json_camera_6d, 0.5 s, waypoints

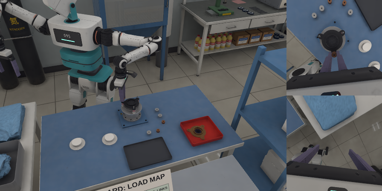R -876 -153 1515, 0 77 63, -94 -22 27, 128. L -127 17 1429, 0 77 64, -21 62 -76, 20. Base. Camera 1068, 0 -77 -63
{"right": {"position": [-0.876, -0.153, 1.515], "rotation": [-0.353, 0.594, -0.723, -0.936, -0.223, 0.274], "gripper": 0.128}, "left": {"position": [-0.127, 0.017, 1.429], "rotation": [0.978, 0.131, -0.160, -0.207, 0.622, -0.756], "gripper": 0.020}, "base": [0.000, 0.000, 0.000]}

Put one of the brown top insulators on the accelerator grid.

{"right": {"position": [-0.876, -0.153, 1.515], "rotation": [-0.353, 0.594, -0.723, -0.936, -0.223, 0.274], "gripper": 0.128}, "left": {"position": [-0.127, 0.025, 1.436], "rotation": [0.978, 0.130, -0.160, -0.207, 0.622, -0.756], "gripper": 0.000}, "base": [0.000, 0.000, 0.000]}
